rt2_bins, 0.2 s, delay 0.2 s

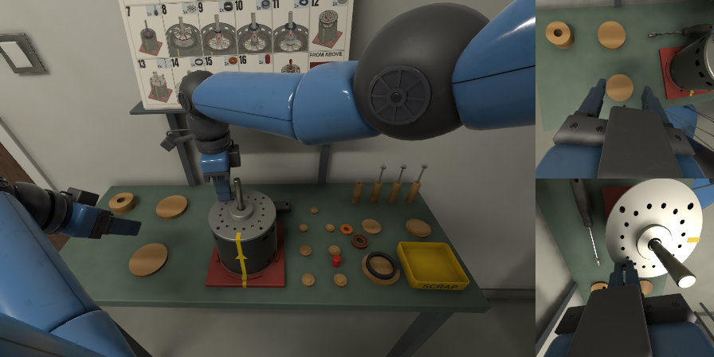R 519 235 940, 0 0 -100, -100 -5 0, 9. L 454 445 936, 53 -22 -82, -39 -92 0, 66. Base. Camera 105 140 1314, 77 -1 -64, -5 -100 -5

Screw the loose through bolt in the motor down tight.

0 128 128 128 128 128 101 191 128 128 128 128 128 128 77 128 128 128
